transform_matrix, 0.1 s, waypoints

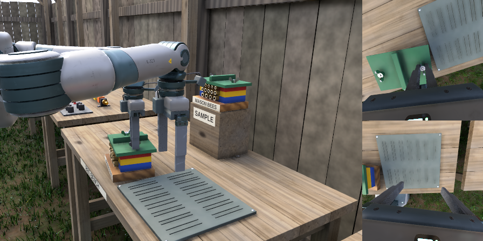R 537 -469 178, 0 0 -100, 0 -100 0, 128. L 504 -180 112, 0 0 -100, -3 -100 0, 17. Base. Camera 289 -1192 495, 34 90 -28, 94 -35 2
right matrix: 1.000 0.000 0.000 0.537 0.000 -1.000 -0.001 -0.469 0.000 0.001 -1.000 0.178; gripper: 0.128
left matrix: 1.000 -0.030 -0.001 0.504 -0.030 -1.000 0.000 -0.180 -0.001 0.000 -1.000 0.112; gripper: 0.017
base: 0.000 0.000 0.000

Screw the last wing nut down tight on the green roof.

right matrix: 1.000 0.000 0.000 0.538 0.000 -1.000 -0.001 -0.469 0.000 0.001 -1.000 0.177
left matrix: 0.918 -0.397 -0.003 0.504 -0.397 -0.918 0.001 -0.180 -0.003 0.000 -1.000 0.113; gripper: 0.054
